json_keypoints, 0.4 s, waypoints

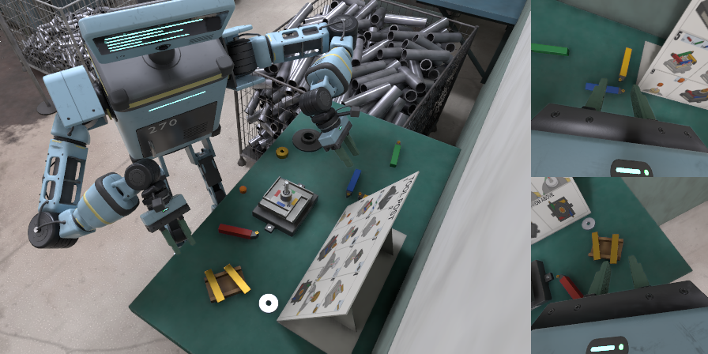R 492 -147 132, 70 11 -71, 18 -98 2, 33. L 474 403 149, 55 33 -76, 52 -85 1, 42. Base. Camera 1042 -206 1003, -56 31 -76, 49 87 -1
{"right": {"points": [408.5, -160.3, 217.1, 487.4, -121.1, 131.4, 496.8, -173.4, 132.7]}, "left": {"points": [407.9, 363.0, 240.8, 490.5, 376.6, 149.4, 458.1, 429.4, 149.1]}, "base": [0.0, 0.0, 0.000]}

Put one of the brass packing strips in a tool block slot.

{"right": {"points": [449.9, -107.2, 152.4, 518.2, -82.6, 53.3, 516.4, -135.7, 53.0]}, "left": {"points": [407.8, 362.6, 241.4, 490.5, 376.2, 150.1, 458.2, 429.1, 149.7]}, "base": [-0.2, 0.0, 0.000]}
